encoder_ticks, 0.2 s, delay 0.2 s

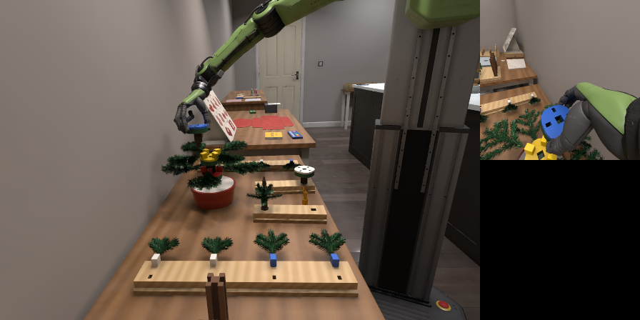R joints -42 73 46 46 107, 262 -666 994, 26 37 -89, 90 -44 8, 68, tips 14 4 125, 24 87 126, 6 87 125, -10 43 56. Torso joints 877. Base. Camera 975 -154 1170, -85 -42 -32, -43 90 -5
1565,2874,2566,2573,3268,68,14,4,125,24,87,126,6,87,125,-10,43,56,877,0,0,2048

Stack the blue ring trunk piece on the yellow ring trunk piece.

1565,2868,2571,2550,3255,53,16,22,124,23,79,126,6,78,124,-10,43,56,877,0,0,2048
